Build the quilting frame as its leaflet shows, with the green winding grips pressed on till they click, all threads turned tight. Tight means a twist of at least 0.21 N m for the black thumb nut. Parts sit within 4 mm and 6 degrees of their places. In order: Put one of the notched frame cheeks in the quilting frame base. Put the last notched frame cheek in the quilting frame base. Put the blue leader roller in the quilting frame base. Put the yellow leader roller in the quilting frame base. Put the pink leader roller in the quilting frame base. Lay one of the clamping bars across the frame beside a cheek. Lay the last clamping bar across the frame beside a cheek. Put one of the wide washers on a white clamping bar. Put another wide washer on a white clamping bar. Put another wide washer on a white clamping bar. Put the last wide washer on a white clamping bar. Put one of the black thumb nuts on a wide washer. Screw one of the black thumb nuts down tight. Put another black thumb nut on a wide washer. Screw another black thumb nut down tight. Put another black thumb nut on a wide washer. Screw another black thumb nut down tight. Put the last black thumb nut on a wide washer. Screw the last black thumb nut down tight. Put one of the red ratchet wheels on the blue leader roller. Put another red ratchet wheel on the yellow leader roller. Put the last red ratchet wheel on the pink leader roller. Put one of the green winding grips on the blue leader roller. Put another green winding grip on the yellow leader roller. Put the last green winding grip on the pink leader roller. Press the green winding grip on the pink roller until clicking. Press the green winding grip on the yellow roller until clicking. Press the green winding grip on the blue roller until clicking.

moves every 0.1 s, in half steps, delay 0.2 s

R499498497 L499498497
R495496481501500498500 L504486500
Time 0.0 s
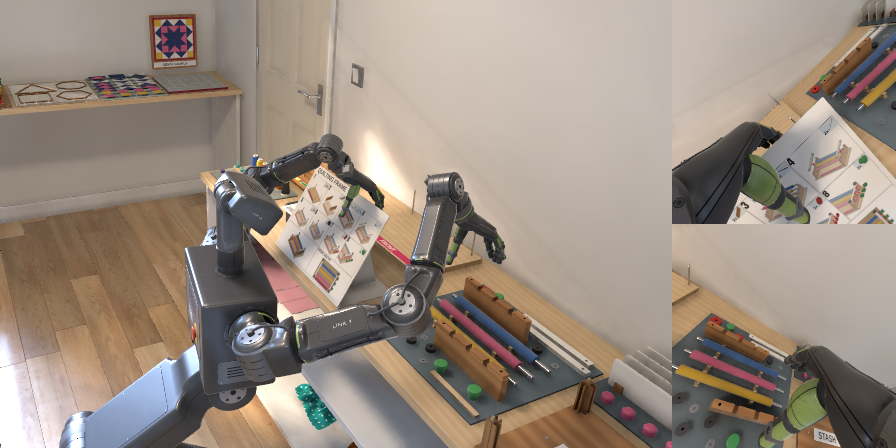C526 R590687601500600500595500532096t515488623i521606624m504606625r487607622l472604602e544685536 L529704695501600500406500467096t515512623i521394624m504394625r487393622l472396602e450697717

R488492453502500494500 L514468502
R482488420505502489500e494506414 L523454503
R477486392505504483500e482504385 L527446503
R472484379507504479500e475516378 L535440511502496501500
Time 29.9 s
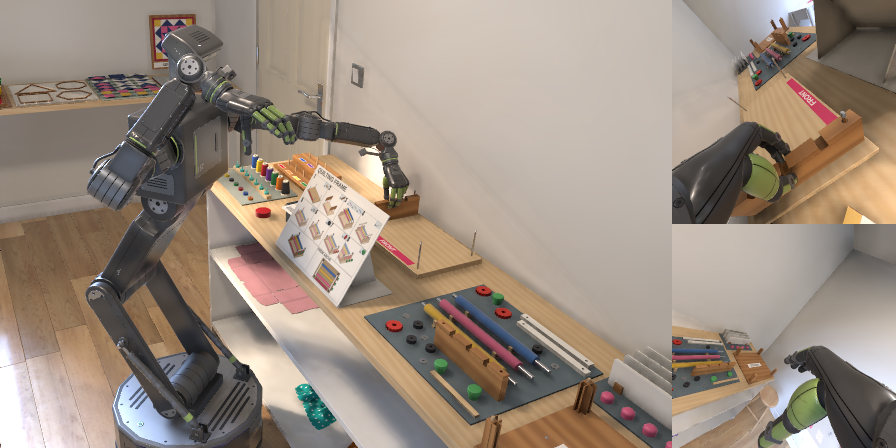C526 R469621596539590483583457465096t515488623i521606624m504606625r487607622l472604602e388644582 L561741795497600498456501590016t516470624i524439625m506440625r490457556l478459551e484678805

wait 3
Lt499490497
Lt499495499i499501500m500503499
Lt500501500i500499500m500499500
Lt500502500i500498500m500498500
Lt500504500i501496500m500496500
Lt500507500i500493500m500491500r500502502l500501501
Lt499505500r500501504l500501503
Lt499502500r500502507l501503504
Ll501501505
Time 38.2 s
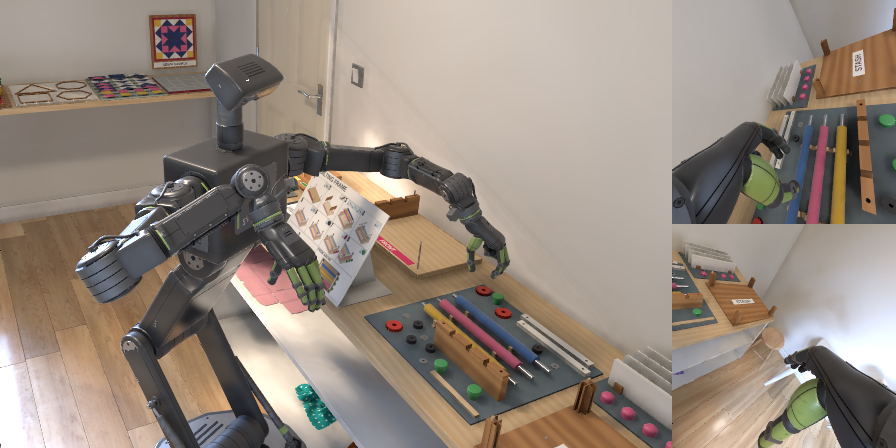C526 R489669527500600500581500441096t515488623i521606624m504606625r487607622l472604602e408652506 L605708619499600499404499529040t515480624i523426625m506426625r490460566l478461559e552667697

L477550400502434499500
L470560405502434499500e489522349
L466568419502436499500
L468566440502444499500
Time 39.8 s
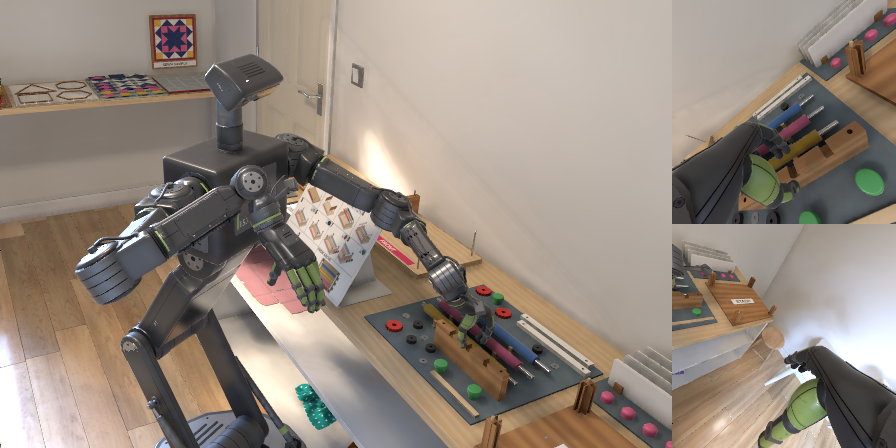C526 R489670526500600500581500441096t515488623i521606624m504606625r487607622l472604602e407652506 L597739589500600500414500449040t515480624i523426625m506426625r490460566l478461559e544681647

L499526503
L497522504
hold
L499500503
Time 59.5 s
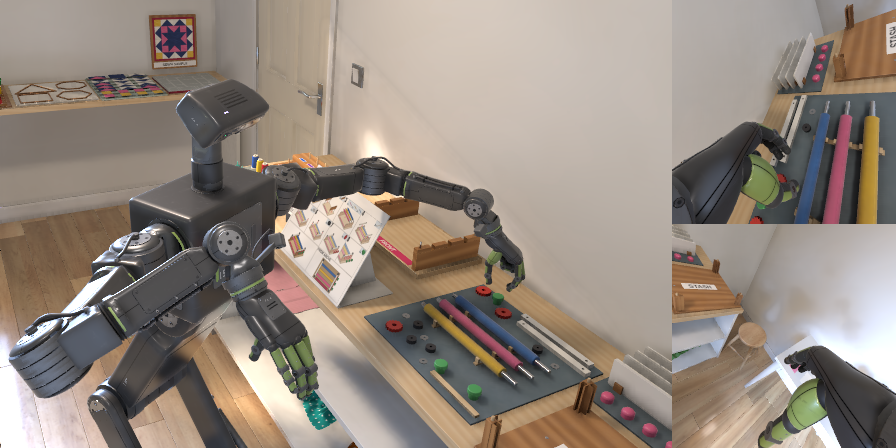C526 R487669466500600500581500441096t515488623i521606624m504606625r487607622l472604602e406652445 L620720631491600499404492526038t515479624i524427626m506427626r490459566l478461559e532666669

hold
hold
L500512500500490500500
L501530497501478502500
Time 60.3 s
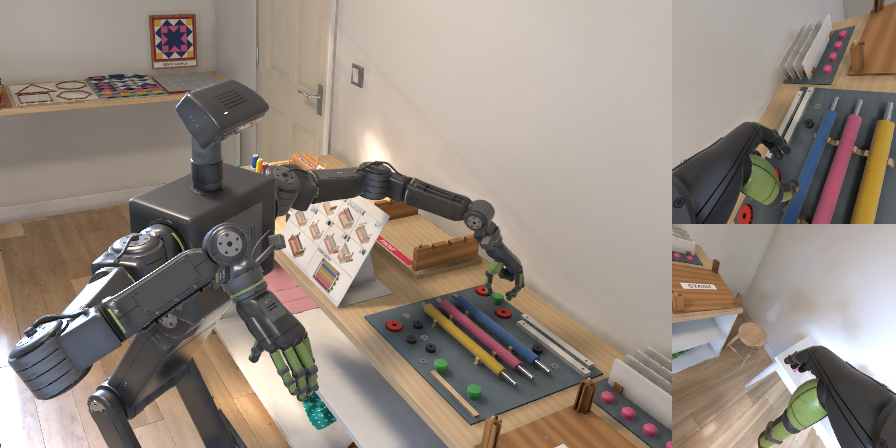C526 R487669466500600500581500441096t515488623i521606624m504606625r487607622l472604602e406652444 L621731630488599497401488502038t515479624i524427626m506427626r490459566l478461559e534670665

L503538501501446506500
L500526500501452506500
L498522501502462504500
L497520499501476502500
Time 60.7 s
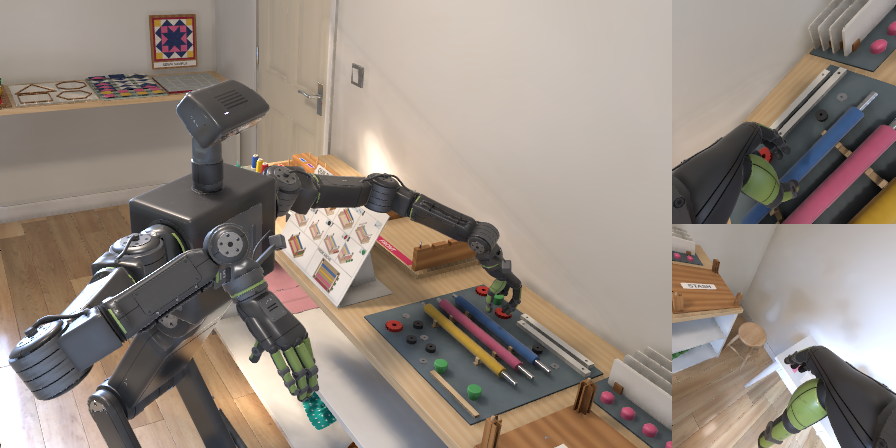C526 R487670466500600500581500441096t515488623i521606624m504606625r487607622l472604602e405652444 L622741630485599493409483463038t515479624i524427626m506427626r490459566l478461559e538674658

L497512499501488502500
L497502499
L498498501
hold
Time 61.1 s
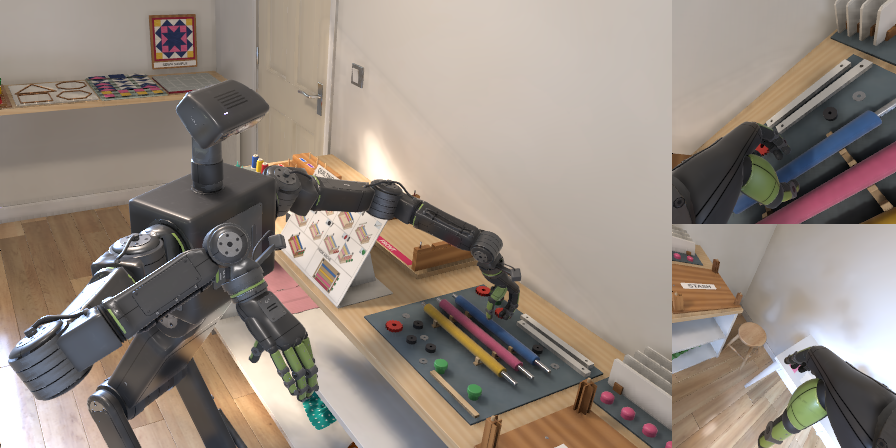C526 R487669466500600500581500441096t515488623i521606624m504606625r487607622l472604602e405652444 L622744630485598491414482452038t515479624i524427626m506427626r490459566l478461559e539676655

L498500501
L502510499
L506524499500498500500
L504530500
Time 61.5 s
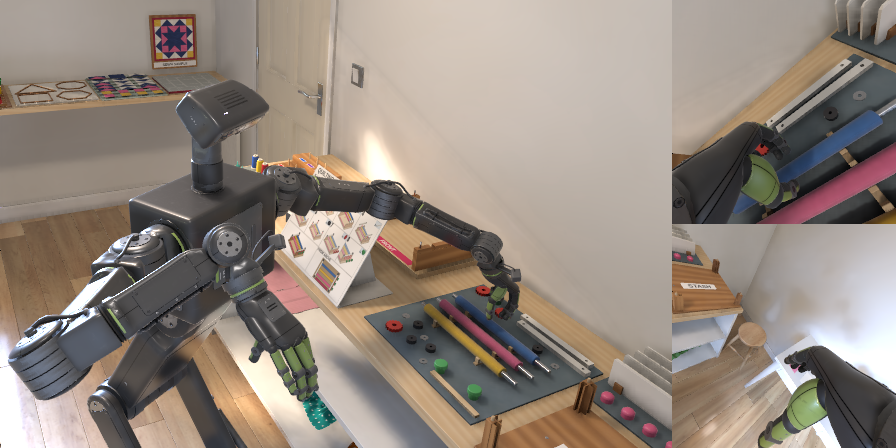C526 R487669466500600500581500441096t515488623i521606624m504606625r487607622l472604602e405652444 L622745630485598492414482452038t515479624i524427626m506427626r490459566l478461559e540677654

L500528500
L498524501
L497520499
L497510499
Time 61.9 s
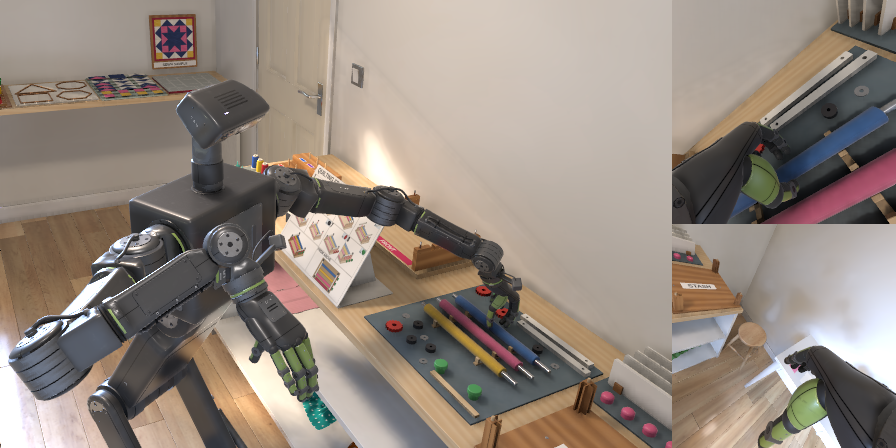C526 R487670466500600500581500441096t515488623i521606624m504606625r487607622l472604602e405652444 L623752630484598491414482452038t515479624i524427626m506427626r490459566l478461559e540680651

hold
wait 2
Lt500494500i500505500m500506500
hold
Li500506500m500506500
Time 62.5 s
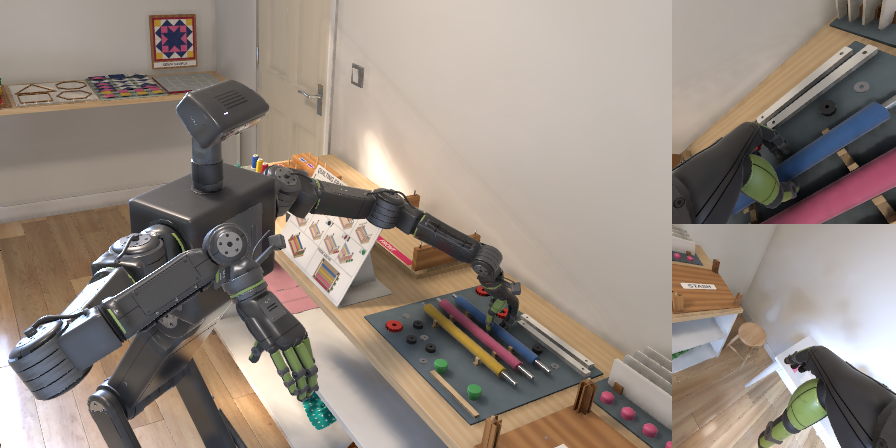C526 R487669466500600500581500441096t515488623i521606624m504606625r487607622l472604602e405652444 L623753630485598492414482452036t515478624i524428626m506428626r490459566l478461559e540681650

Lt500501500i500506500m500506500
L498498501t500501500i500506500m500506500
Li500506500m500506500
Li500506500m500500499
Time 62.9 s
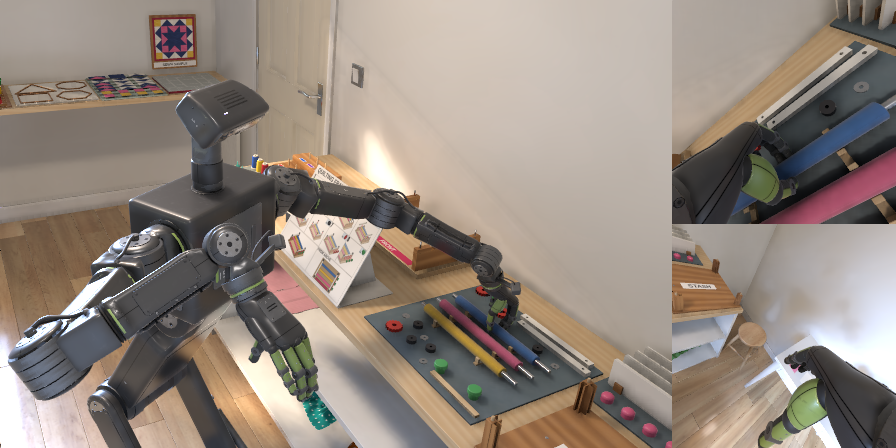C526 R487669466500600500581500441096t515488623i521606624m504606625r487607622l472604602e405652444 L623753630485598492414483452026t515477625i524435626m506435626r490459566l478461559e540680650

Lt501495499i500502499m500502499
Lt501488498i499503499m500504498r500500499l501500499
Lt501483496i499506497m500507497r500500497l501500497
Lm500507497
Lt501484496i499508497m500508497r500500497
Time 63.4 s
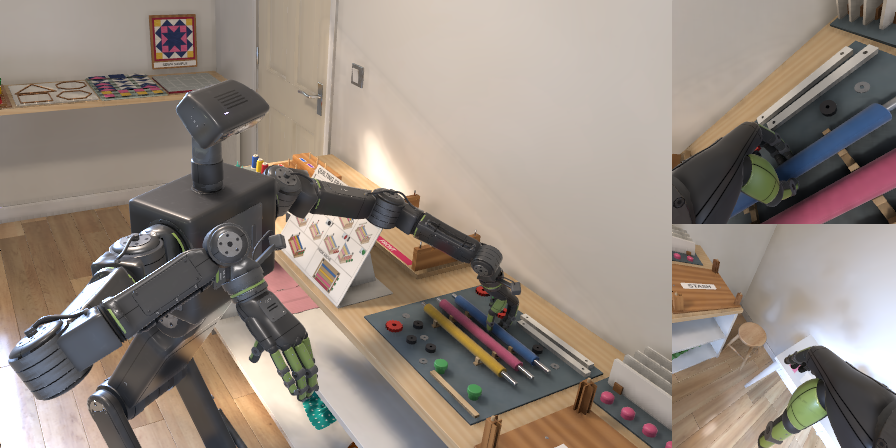C526 R487669466500600500581500441096t515488623i521606624m504606625r487607622l472604602e405652444 L623753630485598491414482452024t515476625i524437626m506437625r490459565l479461559e540681650

Lr500500497l501500498
Ll501499498
Lr500500497l500500498
Lr500500497l500500498
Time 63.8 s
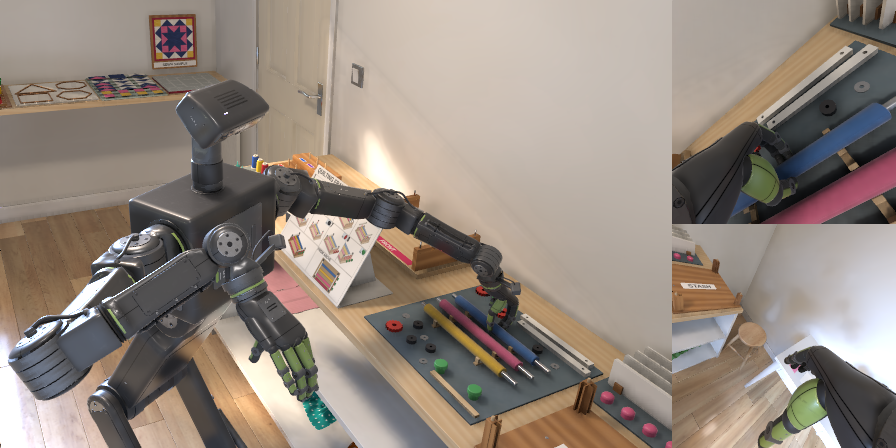C526 R487669466500600500581500441096t515488623i521606624m504606625r487607622l472604602e405652444 L623753630485598492414482452023t515475624i524438625m507437625r490460562l479461556e540681650

hold
Lr500499497l500499498
hold
hold
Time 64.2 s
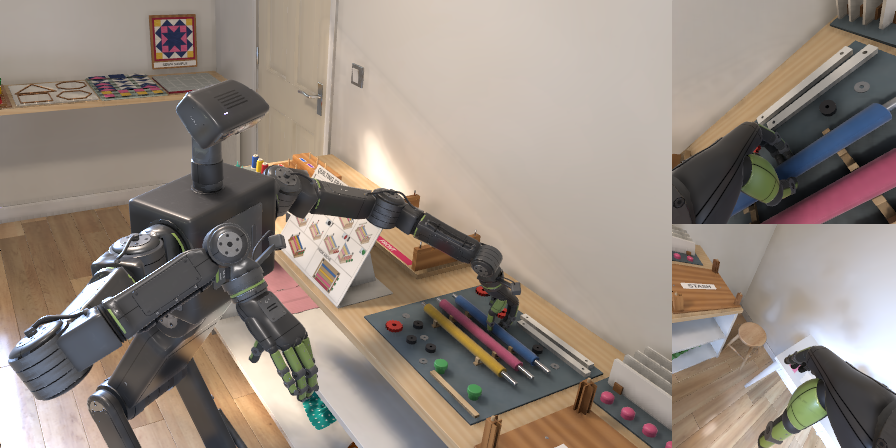C526 R487670466500600500581500441096t515488623i521606624m504606625r487607622l472604602e405652444 L623753630485598492414482452023t515475624i524438625m507437625r490460559l479460553e540681650

L499474498e502486504
L499446498t502484496r499499499l500499499e500474513
L501424502501500497500e499466521
L505414502504500494500
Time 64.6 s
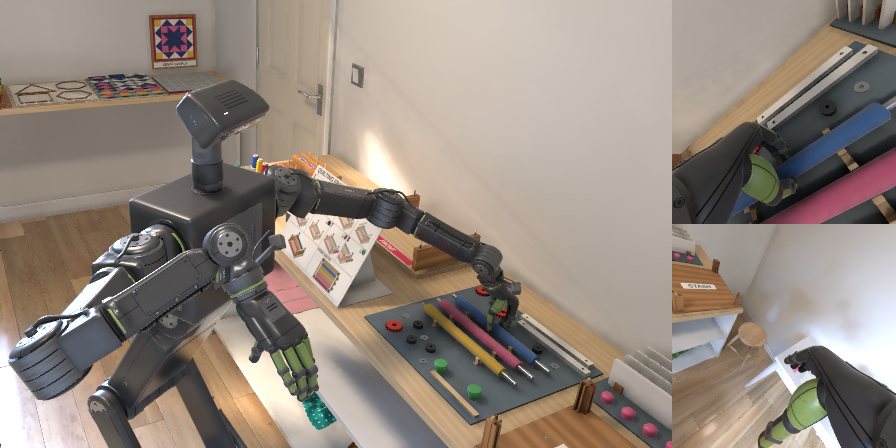C526 R487669466500600500581500441096t515488623i521606624m504606625r487607622l472604602e405652444 L623750630485598491414482452023t515475624i524438625m507437625r490459557l479459552e540678652

L524402499508500485500
L543398497512500479500
L541416498511500481500
L530440498507500488500
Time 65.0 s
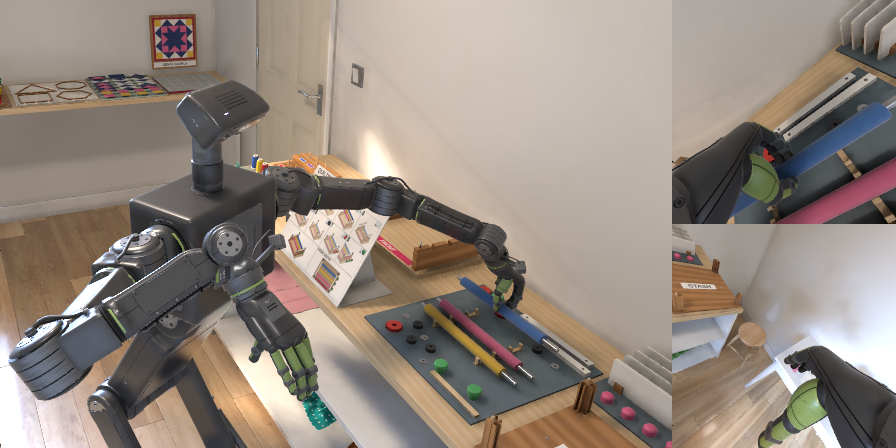C526 R487669466500600500581500441096t515488623i521606624m504606625r487607622l472604602e406652444 L627732630493600496413491451023t515475624i524438625m507437625r490458556l478458551e541671654

L514466502504500494500
hold
hold
hold
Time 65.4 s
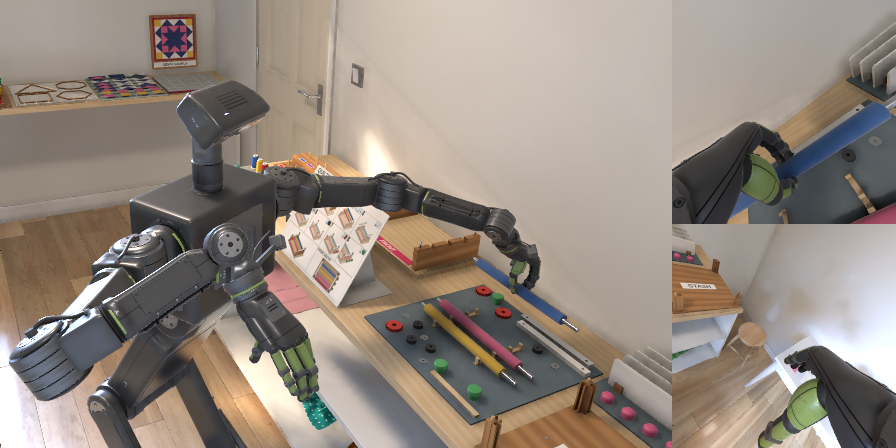C526 R487670466500600500581500441096t515488623i521606624m504606625r487607622l472604602e406652444 L634722630500600500413500451023t515475624i524438625m507437625r490458556l478458551e542669652

L497496499
B497503500
B492508500
B486513500
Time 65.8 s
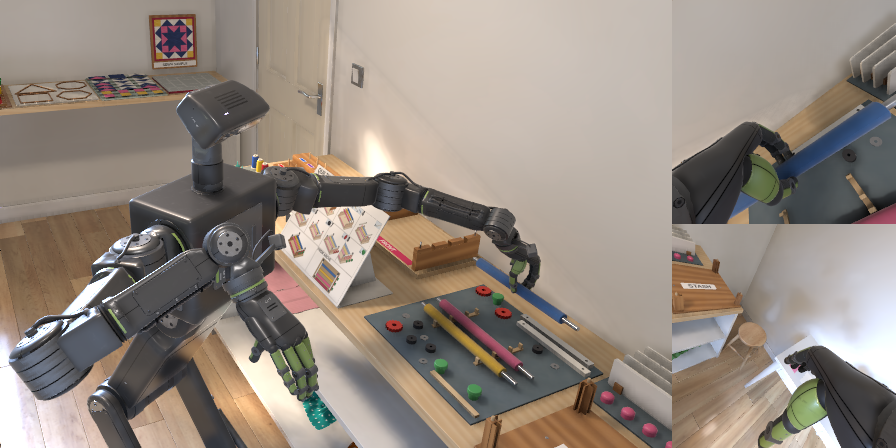C526 R487670466500600500581500441096t515488623i521606624m504606625r487607622l472604602e405652445 L634722630500600500413500451023t515475624i524438625m507437625r490458556l478458551e542669653

B481518499
B476524499
B471529500
B466533500
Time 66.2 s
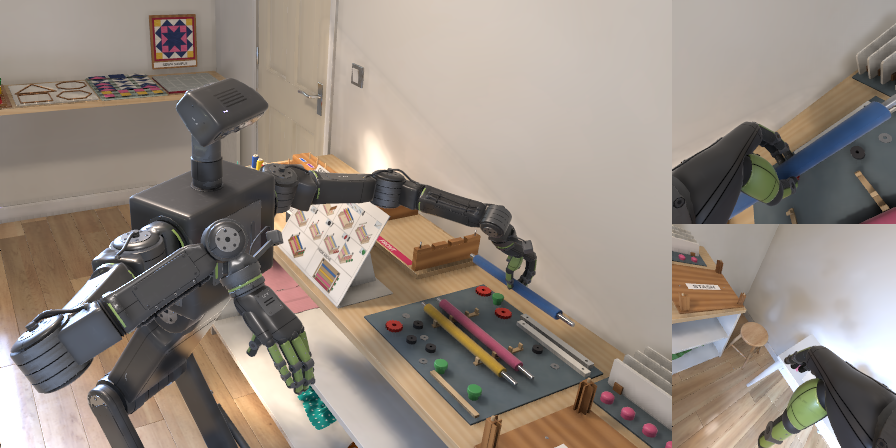C526 R484670474500600500581500441096t515488623i521606624m504606625r487607622l472604602e402652456 L631721638500600501413501451023t515475624i524438625m507437625r490458556l478458551e539669663

B462537499
B459540499
B456542499
B453545499
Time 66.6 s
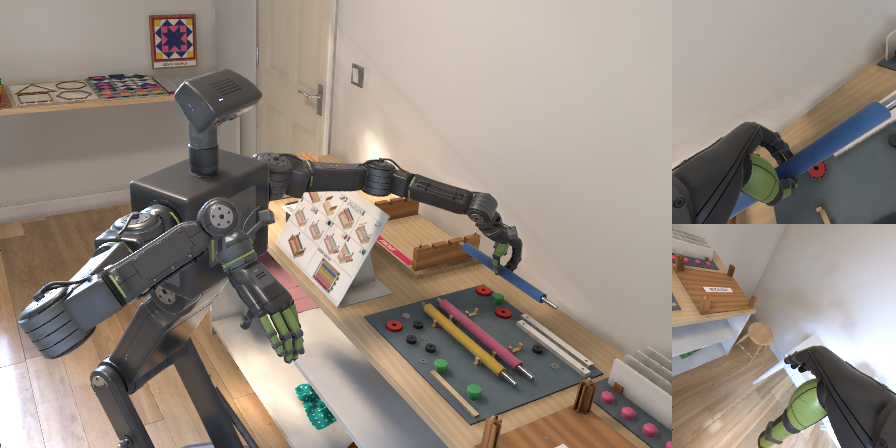C526 R478670495500600500581500441096t515488623i521606624m504606625r487607622l472604602e396652477 L626721659500600500413500451023t515475624i524438625m507437625r490458556l478458551e534669685

B450548499
B449549499
B449549499
B449550499
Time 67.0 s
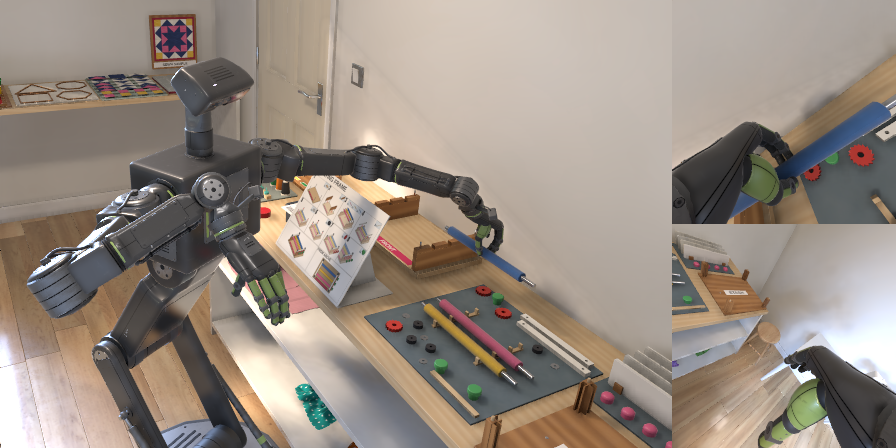C526 R472670519500600500581500441096t515488623i521606624m504606625r487607622l472604602e390652498 L620721682500600500413500451023t515475624i524438625m507437625r490458556l478458551e528669705

Li499507498m499509496r500499500 B449549500
B451548499
B453546499
B454544499
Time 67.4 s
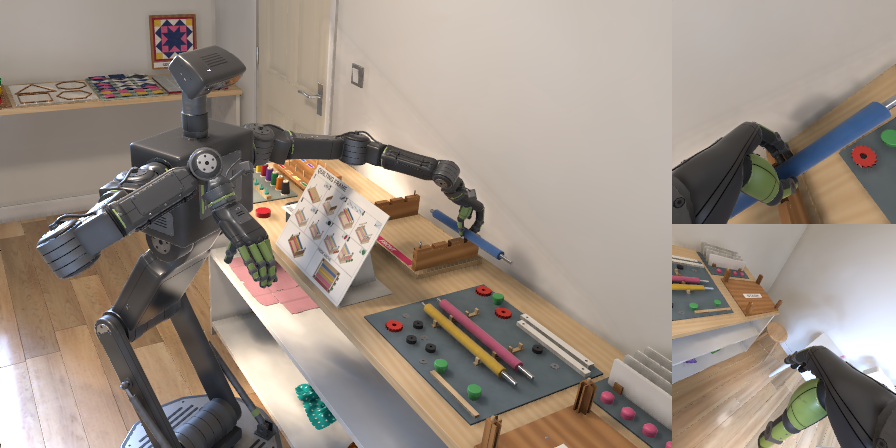C526 R463669553500600500581500441096t515488623i521606624m504606625r487607622l472604602e380652536 L611722716500600500413500451023t515475624i524438625m506437625r490458556l478458551e519670742

B457541500
B461538499
B465535499
B469530499
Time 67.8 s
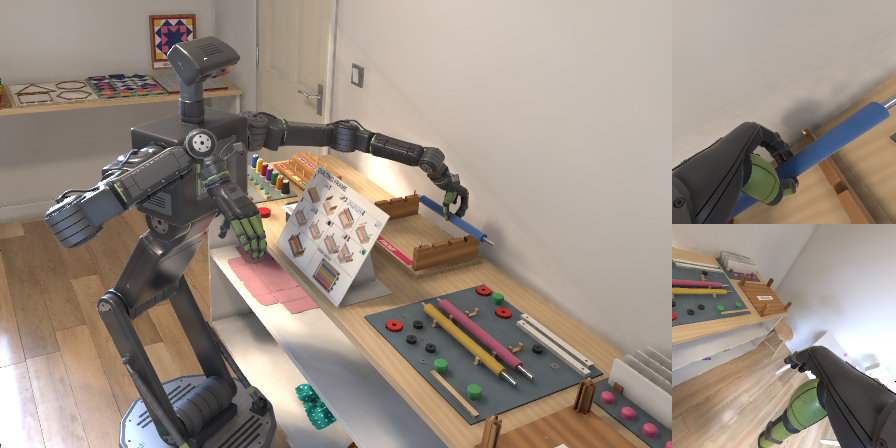C526 R456669579500600500580500441096t515488623i521606624m504606625r487607622l472604602e374652561 L604722742500600500412500452023t515475624i524437625m506438625r490457556l478458551e513670767

B474525500
B479520500
B484515500
B490510500
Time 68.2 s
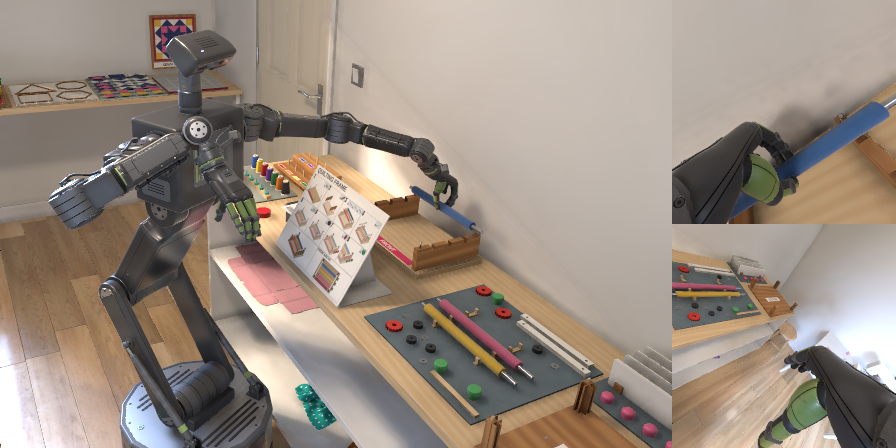C526 R452669595500600499580500440096t515488623i521606624m504606625r487607622l472604602e370652574 L600722758500600500412500452023t515475624i524437625m506438625r490457556l478458551e510670780

B495505500
hold
hold
hold
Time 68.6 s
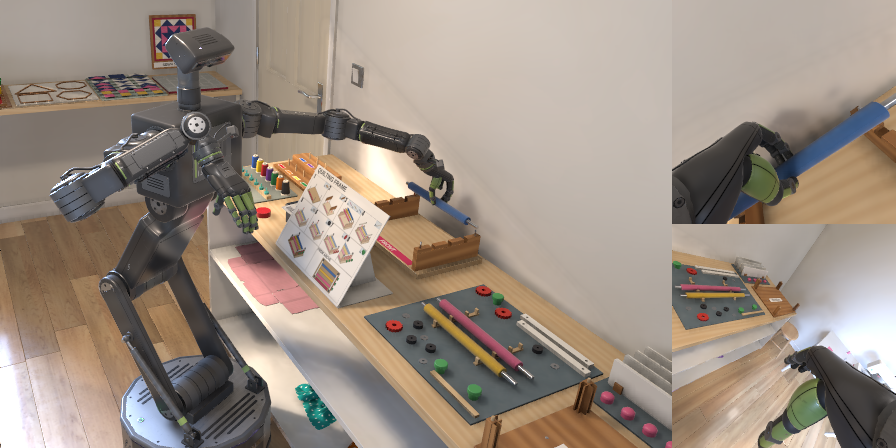C526 R450669602500600500580500440096t515488623i521606624m504606625r487607622l472604602e368652581 L599722764500600500412500452023t515475624i524437625m506438625r490457556l478458551e508670786

hold
hold
L488512506
L482530509
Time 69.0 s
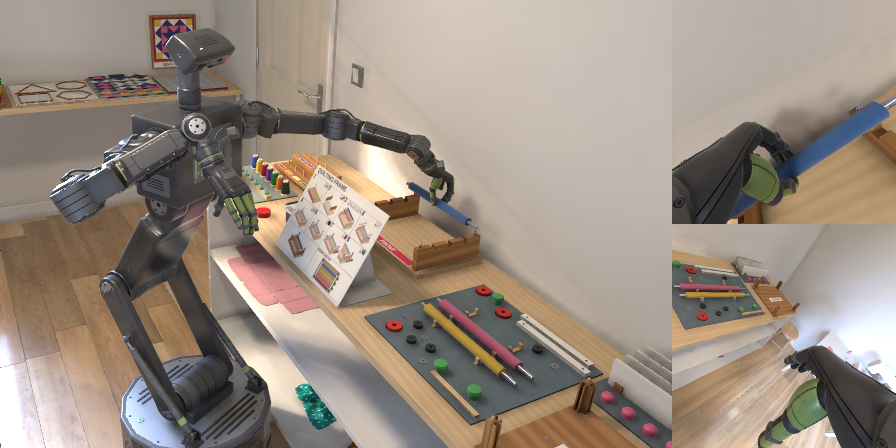C526 R450670601500600500580500440096t515488623i521606624m504606625r487607622l472604602e368652581 L599722764500600500412500452023t515475624i524437625m506438625r490457556l478458551e508669787

L482538509500498500500
L487532505
L492518502
hold
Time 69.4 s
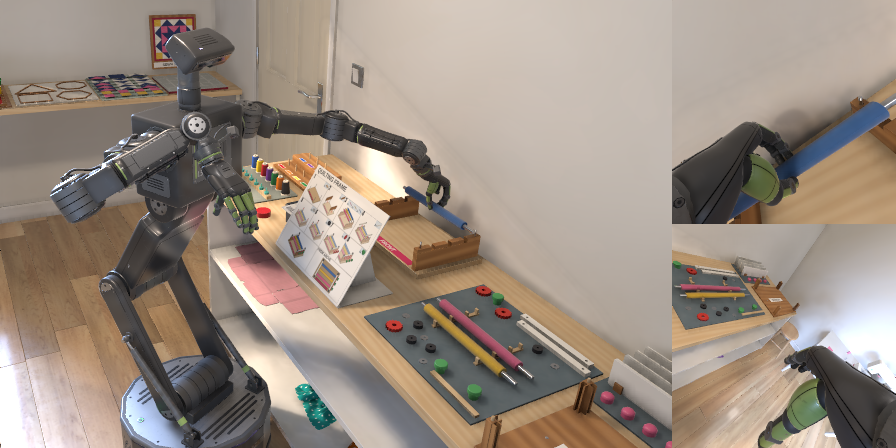C526 R450669601500600500580500440096t515488623i521606624m504606625r487607622l472604602e368652581 L596728765500600500413500451023t515475624i524437625m506438625r490457556l478458551e506672789

hold
Lt500484496
hold
hold
hold
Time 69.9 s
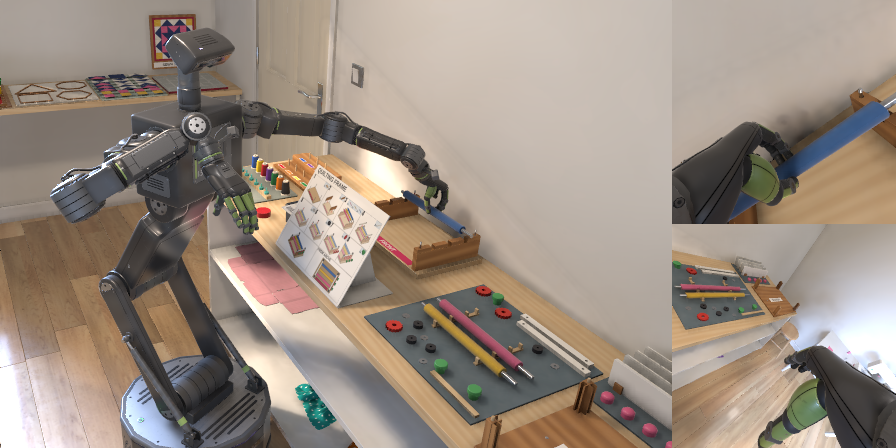C526 R450669601500600500580500440096t515488623i521606624m504606625r487607622l472604602e368652581 L596730766500600500413500451023t515475624i524437625m506438625r490457556l478458551e506672789

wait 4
L497498499
L498502501
L499506503
L499506503
